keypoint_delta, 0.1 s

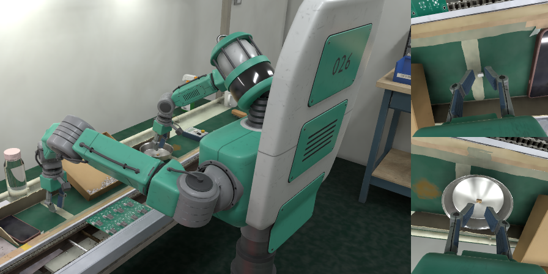R -158 847 1715, -17 98 13, -61 0 -79, 24. L -470 883 1275, 0 100 0, -51 0 -86, 22. Base. Camera 908, 2 42 91, 100 -6 0

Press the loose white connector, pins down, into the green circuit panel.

R510456493501500499501500499 L501507501500500499500500499 B500500500
